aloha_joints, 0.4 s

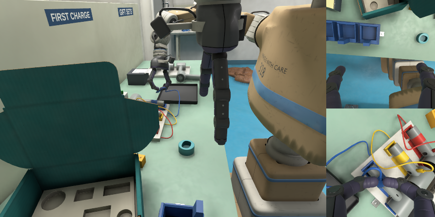R joints 115 49 -114 95 -58 30 101, 441 -256 98, 4 45 -89, 74 58 33, 6, tips 0 -12 130, 0 11 131. L joints 157 29 -119 113 -76 52 -104, 319 240 273, 0 0 -100, 0 -100 0, 126, tips 0 75 146, 0 -74 147. Torso joints 394. Base. Camera 377 517 419, 6 -88 -47, -100 -4 -5
[2.745, 0.508, -2.070, 1.975, -1.327, 0.909, -1.812, 1.00, 0.000, 0.075, 0.146, 0.000, -0.074, 0.147, 2.004, 0.852, -1.983, 1.654, -1.019, 0.518, 1.769, 0.05, 0.000, -0.012, 0.130, 0.000, 0.011, 0.131, 0.394, 0.000, 0.000, 0.000]

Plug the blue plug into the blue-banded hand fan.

[2.745, 0.508, -2.070, 1.975, -1.327, 0.910, -1.812, 1.00, 0.000, 0.075, 0.146, 0.000, -0.074, 0.147, 1.849, 0.797, -1.932, 1.247, -0.963, 0.843, 1.832, 0.00, 0.000, 0.008, 0.115, 0.000, -0.019, 0.106, 0.394, 0.000, 0.000, 0.000]
